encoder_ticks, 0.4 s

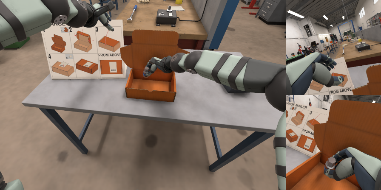R joints 120 12 52 77 15 -6 -4, 644 56 106, 1 60 -80, 99 11 10, 22, tips 13 20 104, 17 55 105, 4 55 105, -10 50 102. L joints 148 30 44 85 38 6 1, 673 211 304, 57 -34 -75, -80 -46 -40, 35, tips 13 -15 104, 18 -63 105, 3 -63 105, -10 -64 102. Torso joints 562. Base. Camera 133 11 495, 67 8 -73, 13 -99 0
3413,2184,2634,2920,2223,1978,2005,22,13,20,104,17,55,105,4,55,105,-10,50,102,3733,2392,2544,3014,2479,2113,2056,35,13,-15,104,18,-63,105,3,-63,105,-10,-64,102,562,0,0,2048

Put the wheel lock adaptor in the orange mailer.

3338,2181,2604,2929,2168,2045,1977,8,14,39,99,17,42,101,3,50,103,-10,50,102,3733,2393,2544,3015,2480,2113,2057,35,13,-15,105,18,-63,105,3,-63,105,-10,-64,102,562,0,0,2048
